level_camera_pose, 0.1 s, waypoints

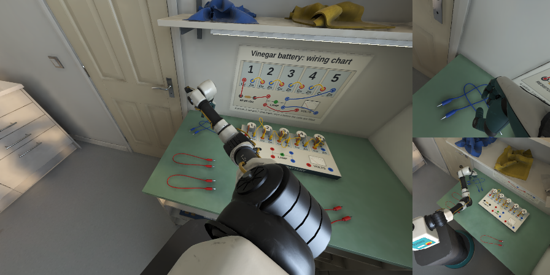R -7 512 684, -12 98 -14, 22 16 96, 11, tips 17 28 106, 17 66 108, 6 43 74, -10 40 66, -21 39 60. Base. Head -50 45. Camera 1483, 1 72 70, 100 -1 0
R498628421488598486522516596011t500500500i500500500m500500500r500500500l500500500 B500500500 E500500

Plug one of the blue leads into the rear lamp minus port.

R496634421484593467478529593011t500499500 B499500500 E503500
